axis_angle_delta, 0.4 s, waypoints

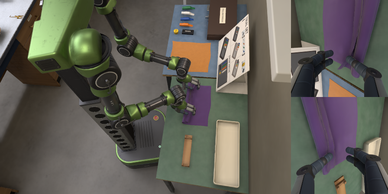R 410 -139 867, 52 -18 -84, 79 -27 55, 31, tips 0 -25 145, 12 24 147, -12 24 147. L 472 31 869, 52 -18 -83, -79 26 -55, 30, tips 0 24 146, 12 -23 146, -12 -23 147. Base. Camera 306 -734 2207, -10 49 -87, 98 -10 -17

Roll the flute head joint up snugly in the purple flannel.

right position: 0.5 -0.2 0.8; rotation: -0.32 -0.95 -0.01 15.0; gripper: 3.4; thumb: 0.0 -0.2 0.0; index: 0.0 0.0 0.0; middle: 0.0 -0.1 0.0
left position: 0.3 -0.1 0.7; rotation: -0.32 -0.95 0.00 15.1; gripper: 3.1; thumb: 0.0 0.0 0.0; index: 0.0 0.0 0.0; middle: 0.0 0.0 0.0
base: 0.0 0.0 0.0
